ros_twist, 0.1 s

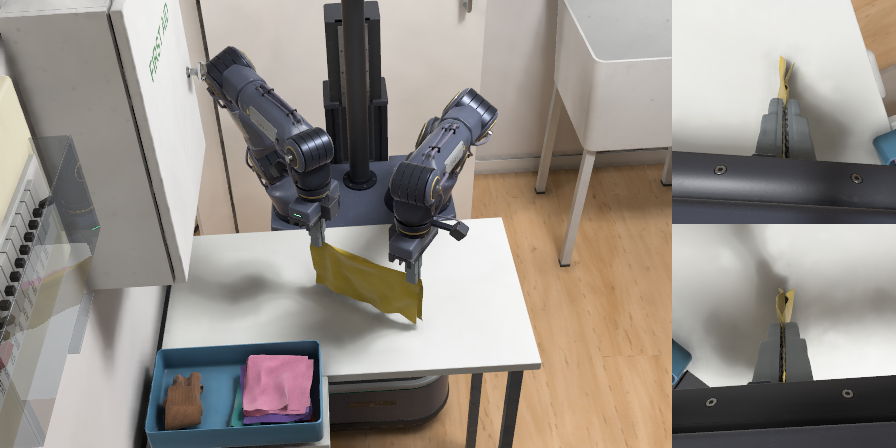R 456 -104 1023, 0 0 -100, -83 55 0, 2. L 573 76 1022, 0 0 -100, 84 -55 0, 2. Base. Camera 1709 -53 2169, -75 -1 -66, 3 100 -5

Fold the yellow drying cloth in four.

right_twist: {linear: {x: -0.031, y: 0.018, z: -0.048}, angular: {x: -0.17, y: -0.25, z: 0.00}}
right_gripper: {position: 0.000}
left_twist: {linear: {x: -0.019, y: 0.018, z: -0.048}, angular: {x: -0.17, y: -0.16, z: 0.00}}
left_gripper: {position: 0.000}
cmd_vel: {linear: {x: 0.000, y: 0.000}, angular: {z: 0.00}}
